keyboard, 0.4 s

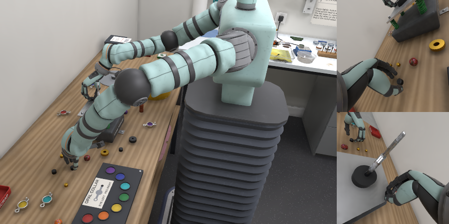R -263 707 1100, 0 100 0, -91 0 -41, 10, tips 12 27 105, 20 50 106, 5 48 105. L -278 796 802, 0 100 0, 65 0 -76, 27, tips 13 -19 104, 20 -59 105, 6 -59 105. Base. Camera 822, 4 57 82, 100 -7 0

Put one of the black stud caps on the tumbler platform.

R> r3 z9 thumb 0 -7 0 index 0 7 0 middle 0 6 0 L> f12 x5 thumb 0 -3 0 index 0 3 -1 middle 0 3 0
